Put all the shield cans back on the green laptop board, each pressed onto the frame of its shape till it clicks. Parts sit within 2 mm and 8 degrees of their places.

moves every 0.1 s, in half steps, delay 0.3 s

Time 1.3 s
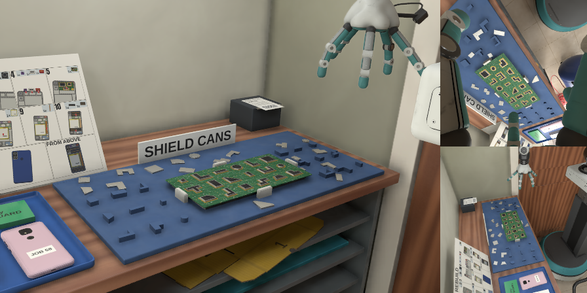C520 R580544497500600500419500441153t500415647i613463629m550568647r450568647l387463629e600409427

R503606525502578500500t500505500m493491500r507491500
R502606521500570500500t500505500m493491500r507491500
R501586515500552500500t500506500m493491500r507491500
R502560511502536500500t500507500m493491500r507491500
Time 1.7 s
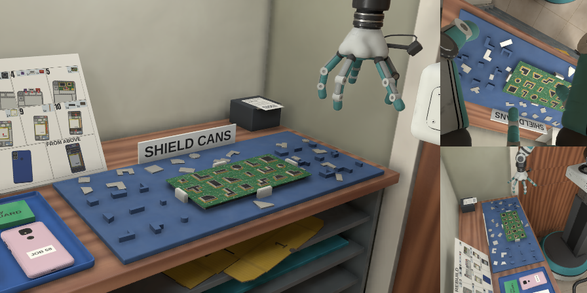C520 R580561503500600500400500492128t500427647i613463629m542558647r458558647l387463629e597417439

R501530504502518500500t500508500m493491500r507491500
R502508498502506500500t500508500m493491500r507491500
Rt500509500m493491500r507491500
Rt500509500m493490500r507490500
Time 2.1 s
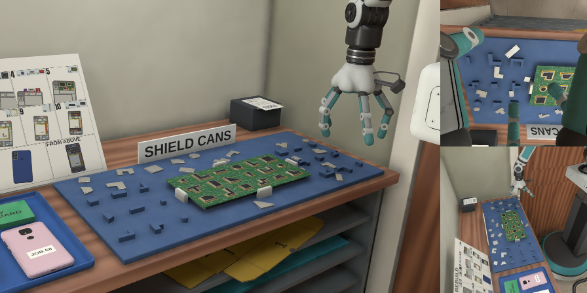C520 R580578506500600499404500527106t500434647i613464629m534547647r466547647l387463629e594429452

Rt500509500m493490500r507490500
Rt500509500m493490500r507490500
R500498498t500510500m493490500r507490500
Rt500511500m493490500r507490500
